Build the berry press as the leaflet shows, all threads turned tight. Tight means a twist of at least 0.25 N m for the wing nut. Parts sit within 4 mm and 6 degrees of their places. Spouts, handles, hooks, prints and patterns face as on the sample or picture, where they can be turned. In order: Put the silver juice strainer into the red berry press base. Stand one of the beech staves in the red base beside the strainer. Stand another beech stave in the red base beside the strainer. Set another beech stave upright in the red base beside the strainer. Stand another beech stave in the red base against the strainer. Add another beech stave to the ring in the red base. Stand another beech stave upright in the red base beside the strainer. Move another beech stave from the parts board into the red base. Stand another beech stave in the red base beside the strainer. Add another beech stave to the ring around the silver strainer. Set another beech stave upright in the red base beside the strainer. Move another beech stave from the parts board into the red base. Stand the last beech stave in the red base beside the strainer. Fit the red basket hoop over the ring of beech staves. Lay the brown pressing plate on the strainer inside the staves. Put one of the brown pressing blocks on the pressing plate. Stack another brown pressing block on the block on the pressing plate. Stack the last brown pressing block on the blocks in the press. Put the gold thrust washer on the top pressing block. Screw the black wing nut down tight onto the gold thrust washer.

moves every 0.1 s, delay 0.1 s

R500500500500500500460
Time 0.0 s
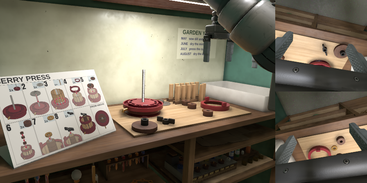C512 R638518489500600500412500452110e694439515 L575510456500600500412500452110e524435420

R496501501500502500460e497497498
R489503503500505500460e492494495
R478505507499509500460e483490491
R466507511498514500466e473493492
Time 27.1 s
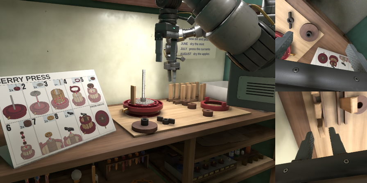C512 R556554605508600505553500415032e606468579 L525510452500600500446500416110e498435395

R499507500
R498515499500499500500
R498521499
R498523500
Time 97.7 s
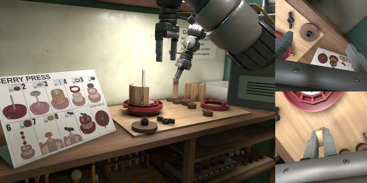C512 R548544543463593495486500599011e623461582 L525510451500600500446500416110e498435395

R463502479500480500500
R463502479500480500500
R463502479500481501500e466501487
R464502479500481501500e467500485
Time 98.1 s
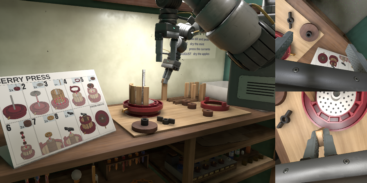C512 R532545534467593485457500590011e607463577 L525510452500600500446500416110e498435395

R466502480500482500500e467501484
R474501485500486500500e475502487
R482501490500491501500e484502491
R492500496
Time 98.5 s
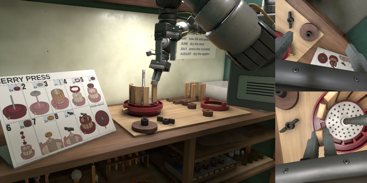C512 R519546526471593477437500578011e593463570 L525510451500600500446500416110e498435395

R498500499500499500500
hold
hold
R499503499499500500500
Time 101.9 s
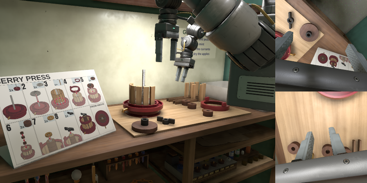C512 R560544551477596482442501582032e633464584 L525510452500600500446500416110e498435395

R541503543504503492500
R536502546503503492500e525503500
R532501550502503492500e517501499
R528501552502502492500e509500499
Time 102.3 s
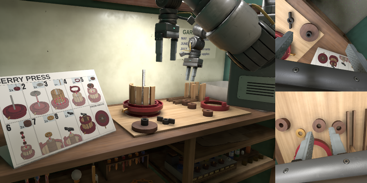C512 R578546569486598487445503584032e648467585 L525510452500600500446500416110e498435395

R527504553502503493500e505503500
R524509553503503495500e504505501
R521514552504504498500e504508502
R516516543505503500500
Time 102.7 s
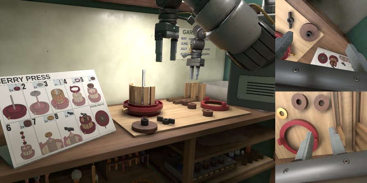C512 R589547591494599490449506586032e652468585 L525510451500600500446500416110e498435395

R510515530504502501500
R505511518503502502500
R501505507502501501500
hold
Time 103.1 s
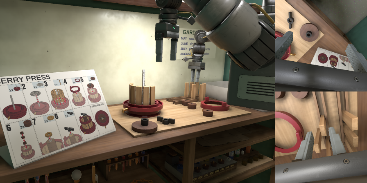C512 R594554605492600495452501588032e654472586 L525510452500600500446500416110e497435395

hold
R500499501
hold
hold
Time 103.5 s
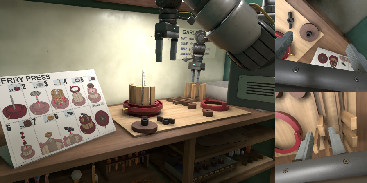C512 R594554605492600496452500588032e654473586 L525510451500600500446500416110e498435395

R500507499
R500514499501501500500
R500520500
R500522500
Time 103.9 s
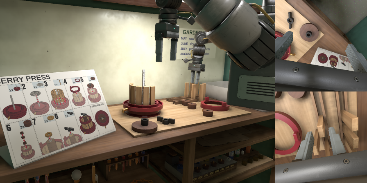C512 R594558605492600496453500588032e654475586 L525510451500600500446500416110e498435395

R500517500
R500509500e500510502
R500504500
hold
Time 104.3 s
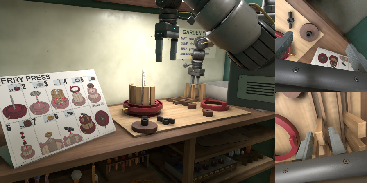C512 R593564605492600496453500588032e654478587 L525510452500600500446500416110e498435395

hold
R500500500500500500468
hold
hold
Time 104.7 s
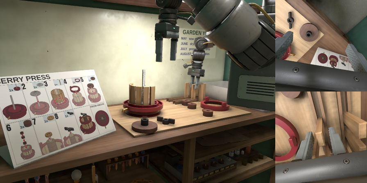C512 R594564605492600496453499588028e654479587 L525510452500600500446500416110e497435395

hold
hold
hold
R500498500
R500491500
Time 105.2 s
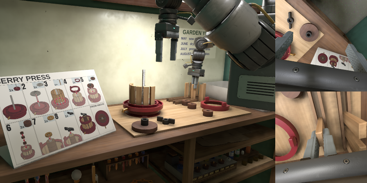C512 R594564605492600496453500588011e654479587 L525510452500600500446500416110e497435395

R498482499
R491470497500499500500
R482464494
R466471490500498500500
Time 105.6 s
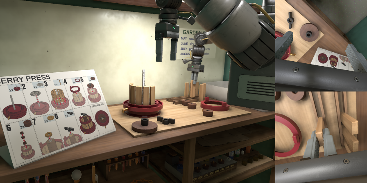C512 R591555604492600496453499588011e654476587 L525510452500600500446500416110e497435395

R453484487500497500500
R447492486500497499500e451483496
R446495485500497500500
R448495485500497501500
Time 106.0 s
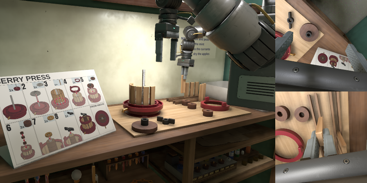C512 R571548599493600496449500586011e637468586 L525510452500600500446500416110e498435395

R448494485500498501500
R448495484500498500500
R448495483500497500500
R450495479500497500500
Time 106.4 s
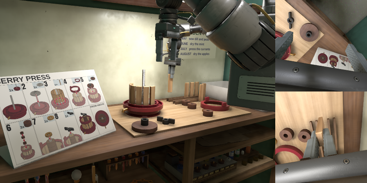C512 R546545591493600495445500584011e610465579 L525510452500600500446500416110e498435395

R452494474500497501500
R454494470501497501500
R457495467501497500500
R457495466500497500500
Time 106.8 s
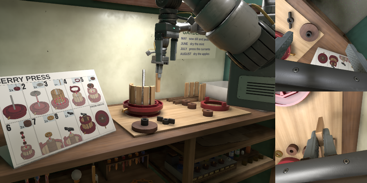C512 R528543580493600496442500582011e596464572 L525510452500600500446500416110e498435395

R457494466
R458495466500497501500
R458496466500497501500
R459499467500497500500
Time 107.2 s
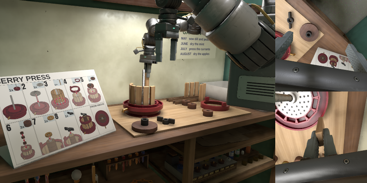C512 R510541565493600495439500579011e578464559 L525510452500600500446500416110e498435395

R462504469500497500500
R474511479
R488514491501499501500
R497510499500499501500
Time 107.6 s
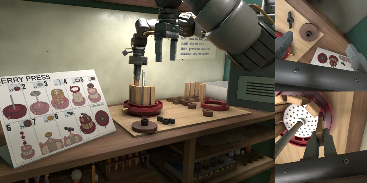C512 R497544553494600495436500577011e563468543 L525510451500600500446500416110e498435395

hold
hold
hold
hold
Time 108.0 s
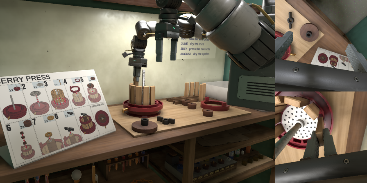C512 R496546554493600495436499577011e563470543 L525510451500600500446500416110e498435395

hold
R499504498500500499500
R497508497
R497509497
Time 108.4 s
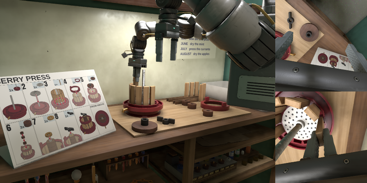C512 R496547553494600495436500576011e562470543 L525510452500600500446500416110e498435395

R499509498500499500500
R500511500
R500513501
R500512500
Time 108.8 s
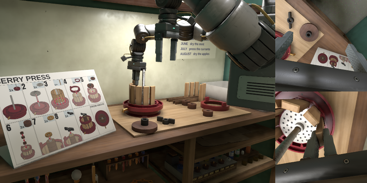C512 R495551553494600495435500576011e561473542 L525510452500600500446500416110e498435395

R500508500
R500504500
hold
hold
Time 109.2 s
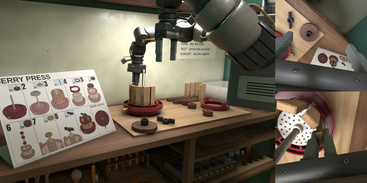C512 R495554552494600495435500576011e561475543 L525510451500600500446500416110e498435395

hold
R500501500500500500510
hold
hold
hold
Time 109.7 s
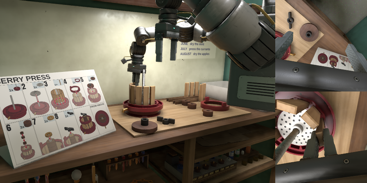C512 R495554552493600495435500576021e561475543 L525510451500600500446500416110e498435395

R500499500
R500493500
R501484500
R501472501
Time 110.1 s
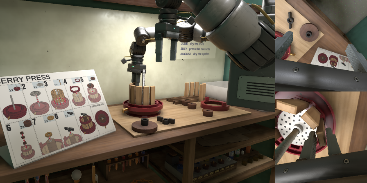C512 R495553552493600495435500576021e561473543 L525510452500600500446500416110e498435395

R504466505499499501511
R511478516497497503500
R520500527496496504500
R524518533495496505500
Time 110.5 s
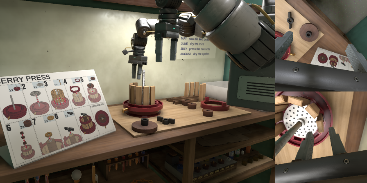C512 R497542555491599493433500575032e565467545 L525510451500600500446500416110e498435395

R523527533495496505500
R521529529495496504500
R518527524496496504500
R513520518497497503500
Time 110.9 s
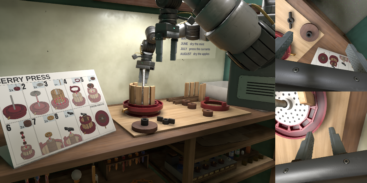C512 R507552569486598485429500571032e577472562 L525510452500600500446500416110e498435395

R508513512498498502500
R504506506
hold
hold
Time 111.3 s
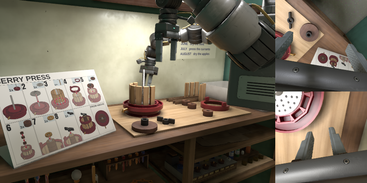C512 R511558575483597481427500568032e582477568 L525510452500600500446500416110e498435395

hold
hold
B500500498
B500500488
